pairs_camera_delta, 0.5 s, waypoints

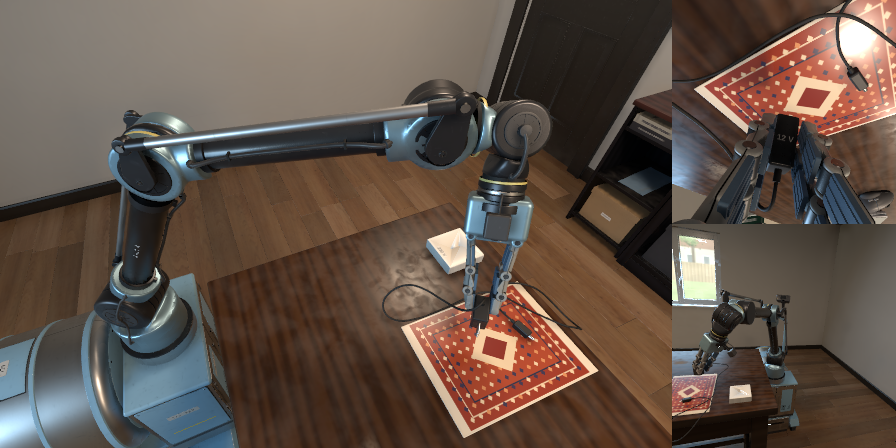R 233 111 565, -3 95 30, 93 14 -34, 22. Camera 599, -3 -69 -72

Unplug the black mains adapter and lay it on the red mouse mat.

position x=+2 y=+43 z=+1 rotation rx=-13.9 ry=-13.2 rz=+1.9 grip=-22
